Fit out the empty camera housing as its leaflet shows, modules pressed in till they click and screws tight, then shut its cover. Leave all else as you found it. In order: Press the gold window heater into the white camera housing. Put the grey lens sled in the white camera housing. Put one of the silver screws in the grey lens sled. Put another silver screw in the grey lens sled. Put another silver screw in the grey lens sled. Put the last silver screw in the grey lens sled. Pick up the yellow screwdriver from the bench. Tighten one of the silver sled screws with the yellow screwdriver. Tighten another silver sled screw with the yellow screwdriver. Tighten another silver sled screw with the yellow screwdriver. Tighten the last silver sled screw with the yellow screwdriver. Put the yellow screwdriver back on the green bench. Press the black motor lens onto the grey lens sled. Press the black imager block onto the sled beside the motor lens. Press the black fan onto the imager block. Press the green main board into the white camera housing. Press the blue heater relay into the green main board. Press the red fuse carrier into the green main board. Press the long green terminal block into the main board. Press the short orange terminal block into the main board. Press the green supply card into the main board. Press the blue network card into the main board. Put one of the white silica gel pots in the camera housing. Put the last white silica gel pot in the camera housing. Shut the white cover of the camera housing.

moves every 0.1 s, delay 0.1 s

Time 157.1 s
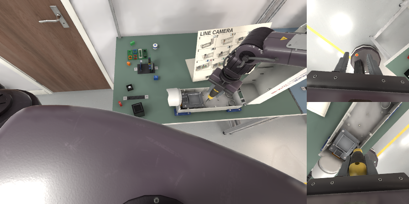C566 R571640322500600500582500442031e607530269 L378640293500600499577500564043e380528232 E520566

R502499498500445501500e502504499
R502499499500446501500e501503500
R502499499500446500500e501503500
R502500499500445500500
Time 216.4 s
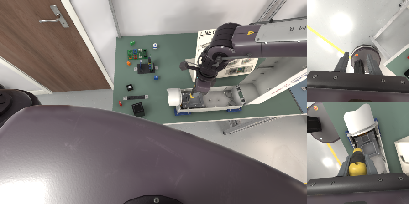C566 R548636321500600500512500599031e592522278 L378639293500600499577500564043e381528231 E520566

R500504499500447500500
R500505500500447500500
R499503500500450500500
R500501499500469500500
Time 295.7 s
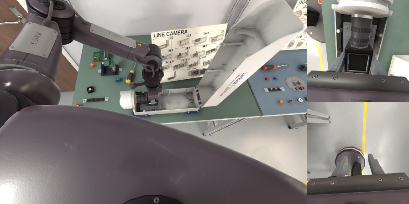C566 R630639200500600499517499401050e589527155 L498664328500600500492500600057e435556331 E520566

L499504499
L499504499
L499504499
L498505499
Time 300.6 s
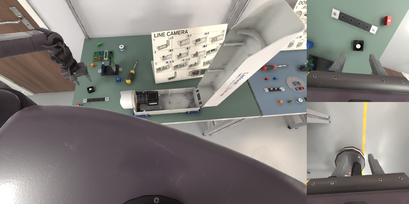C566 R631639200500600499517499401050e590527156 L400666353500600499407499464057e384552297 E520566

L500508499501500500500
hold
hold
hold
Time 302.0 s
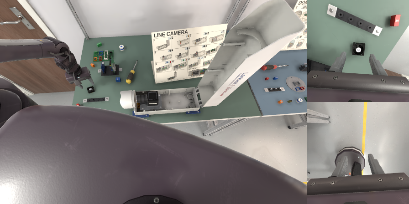C566 R631639200500600499517499401050e590527156 L400675353500600500407500464057e387553300 E520566

L500522499500499500500
L500519499
L499514499500500500470
L499507499
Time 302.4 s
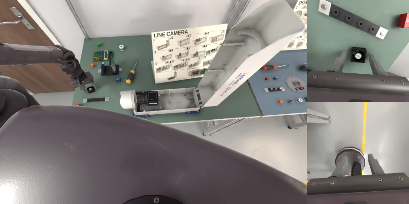C566 R631639200500600499517499401050e590527155 L400684353500600500407500463057e391557304 E520566

hold
hold
hold
L500499499
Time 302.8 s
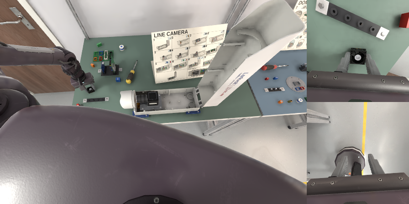C566 R631639200500600499517499401050e590527156 L400685353500600500407500463037e391558305 E520566

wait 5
L499499498
hold
hold
hold
L500489500
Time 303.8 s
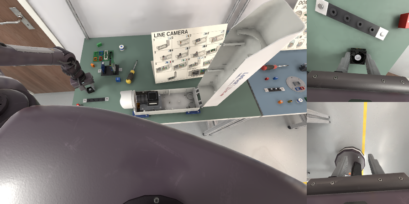C566 R631639200500600499517499401050e590527156 L400685353500600500407500463037e391558305 E520566

L501478499
L503465498500502500500
L505455497500505500500
L507447497500507500500
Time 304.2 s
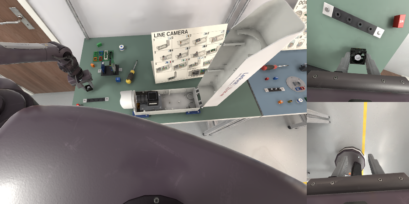C566 R631639200500600499517499401050e590527155 L400676352500600500407500464037e387554300 E520566

L511444496500509500500
L521446494499514500500
L531452492499519500500
L543468489499524500500
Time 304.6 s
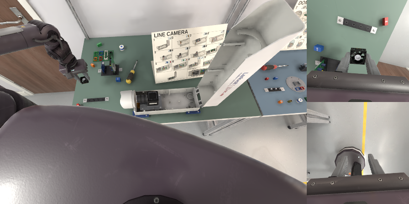C566 R631639200500600499517499401050e590527156 L406652351500600500402500479037e381549291 E520566

L553483486499528500500
L559493485500530500500
Re500501500 L559498485500529500500e516496527
L559500484500529500500e520494532
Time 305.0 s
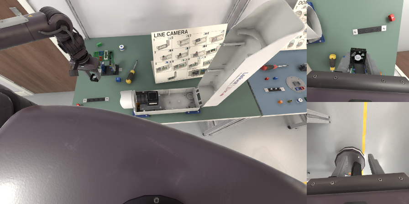C566 R631639200500600499517499401050e590527156 L428643346500600500402500520037e383548295 E520566

L558499485500529500500
L557500484499529500500
L558499484500529499500
L558499484500529499500e540498535
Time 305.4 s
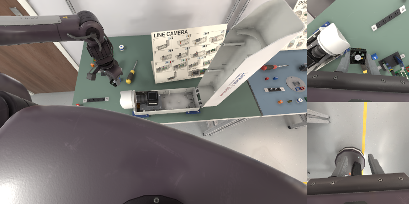C566 R631639200500600499517499401050e590527156 L455643339499600500421499561037e394547310 E520566

L558500484500529500500e545496534
L558500485500529500500e550499532
L556502486500529499500e553499526
L548512487499528499500e549504520
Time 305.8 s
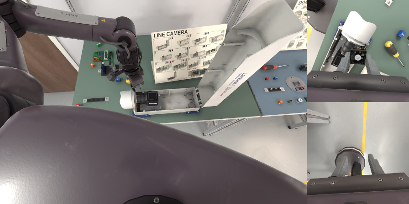C566 R631639200500600499517499401050e589527155 L481643332499600500456499590037e414546324 E520566

L537522490500526500500
L521524494500517499500
L506520497500507499500
L499511499
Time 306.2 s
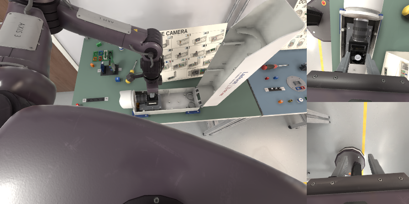C566 R630638200500600499517499401050e588527155 L497650328499600500491500600037e431549331 E520566

hold
hold
L499499499
L499500499
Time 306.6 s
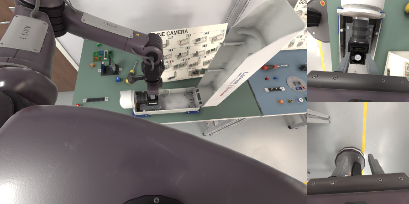C566 R630638200500600499517499401050e589527155 L498653328500600500492500600037e433551331 E520566

L499501499
L499503499
L499504499
L499504500
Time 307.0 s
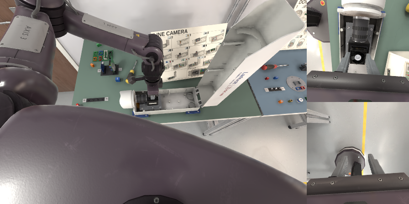C566 R630638200500600499517500401050e589527155 L498654328499600500492500600037e433551331 E520566

L499503500
L499503499
L498504499
L498504499
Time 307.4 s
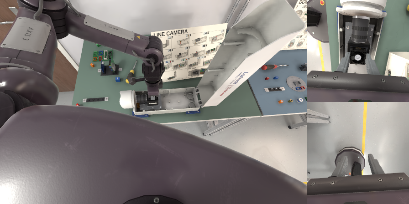C566 R630638200500600499517499401050e589527155 L498656328499600500492500600037e433552331 E520566

L498504499
L498506499
hold
hold
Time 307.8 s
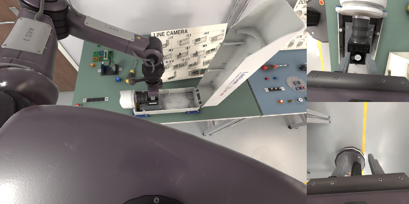C566 R630638200500600500517500401050e589527156 L498657328500600500492500600037e433553331 E520566

L498504499
L498502499
L498501499
hold
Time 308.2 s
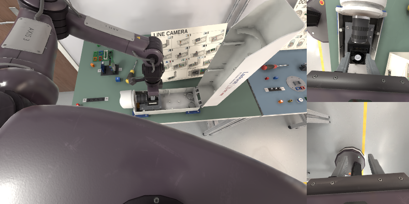C566 R630638200500600499517499401050e589527156 L498656328500600500492500600037e433552331 E520566

hold
L498503499
L498505499
L499507499
L498508499
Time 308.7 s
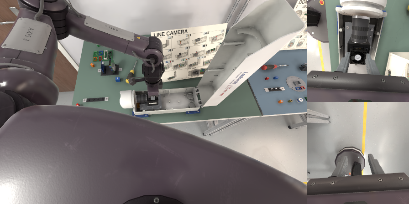C566 R630638200500600500517500401050e589527156 L498657328500600500492500600037e433553331 E520566

L498509499
hold
L499506499
L499504499
L499502499
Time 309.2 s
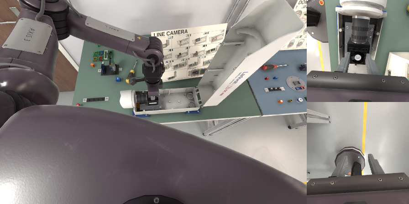C566 R631638201500600500517500401050e589527156 L498657329499600500492500600037e434553332 E520566

L499500499
hold
hold
L499500499500500500510
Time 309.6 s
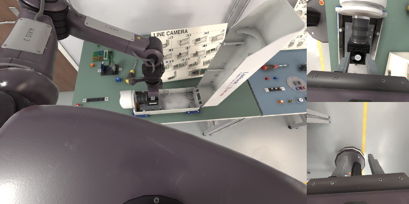C566 R631638200500600499517499401050e589527155 L498657328499600500492500600037e433553331 E520566

L499500499500500500506
hold
hold
hold
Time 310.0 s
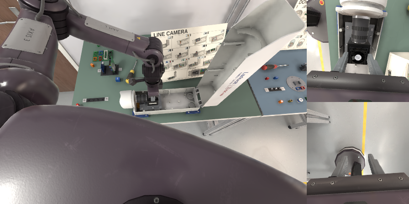C566 R630638200500600499517499401050e589527155 L498657328499600500492500600047e433553331 E520566

hold
L498495499
L498486499
L499481499e498489500
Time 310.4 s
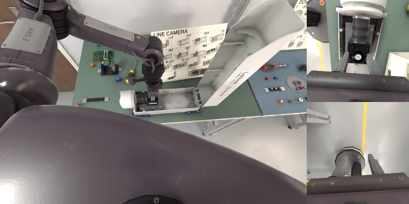C566 R630638200500600499517499401050e589527155 L498655328499600500492500600043e433553331 E520566

L499482499e499489500
L499487500500500500523e498493500
Le500498500
hold
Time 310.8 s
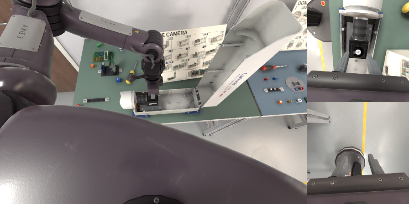C566 R630640200500600499517500401050e589527156 L498650328500600500492500600043e432550331 E520566

hold
hold
L498499499
L498499499500500500524
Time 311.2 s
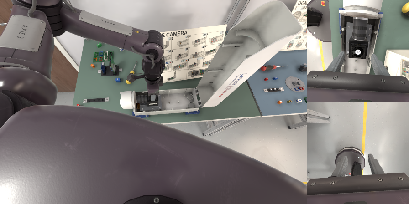C566 R630640200500600499517499401050e590528156 L498650328499600500492500600066e432550331 E520566

hold
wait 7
L498500499
hold
hold
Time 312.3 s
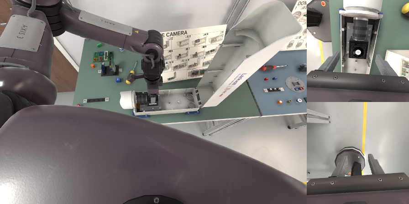C566 R630640200500600499517499401050e589528156 L498650328499600500492500600090e432550331 E520566

hold
B503501500
B512506501
L499500501 B525511502
B535516502
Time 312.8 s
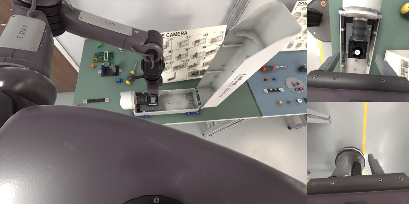C566 R630640201500600500517500401050e589528158 L498650329499600500492500600090e431550333 E520566

B541519503
B542519503
B538517502
B530513502
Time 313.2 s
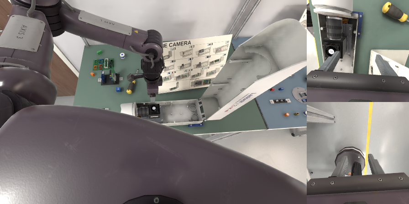C566 R630640200500600499517499401050e590527155 L498651328499600499492500600090e431550330 E520566

B518508501
hold
hold
hold
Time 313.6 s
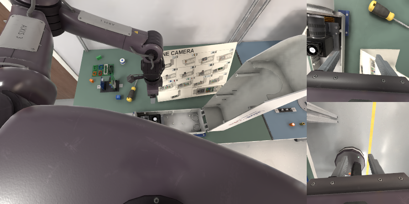C567 R630640198500600499517499401050e589527153 L498650326499600499492501600090e431550328 E520566

hold
hold
hold
hold
